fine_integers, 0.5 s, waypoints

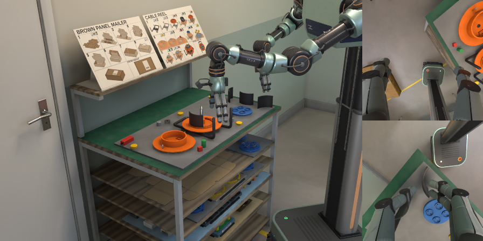R 211 -361 123, -12 0 -99, 7 100 0, 24, tips 0 -21 145, 12 20 147, -12 20 147. L 657 236 269, 0 0 -100, 0 -100 0, 126, tips 0 75 145, 12 -74 147, -12 -74 147. Base. Camera 1051 1606 853, -17 -90 -40, -98 20 -4
21082,-36109,12338,-1117,-30188,3,2362,0,-2100,14516,1152,1967,14666,-1151,1977,14676,65665,23624,26916,-31395,-10,32,12610,0,7515,14544,1152,-7409,14653,-1151,-7409,14653,0,0,0

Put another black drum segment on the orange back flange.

20965,-36044,7884,-1090,-30199,-123,2370,0,-2108,14512,1152,1978,14661,-1152,1988,14671,65641,23638,26932,-31401,-9,41,12610,0,7516,14543,1152,-7410,14652,-1152,-7410,14652,4,4,-2
